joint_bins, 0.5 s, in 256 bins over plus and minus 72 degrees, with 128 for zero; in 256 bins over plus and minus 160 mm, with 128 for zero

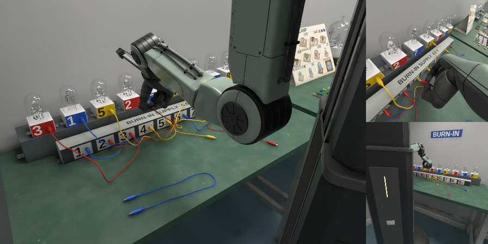R joints 29 -10 111 -21 -79 81, 421 -246 141, 34 11 -93, -21 -96 -19, 0, tips 21 43 128, 25 65 131, 8 54 75, -14 52 67. Torso joints 836. Base. Camera 9 427 554, 34 -79 -51, -92 -39 0

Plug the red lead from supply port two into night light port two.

115 147 96 98 117 172 0 128 127 129 128 129 129 128 128 128 128 128 128 128 128 128 128
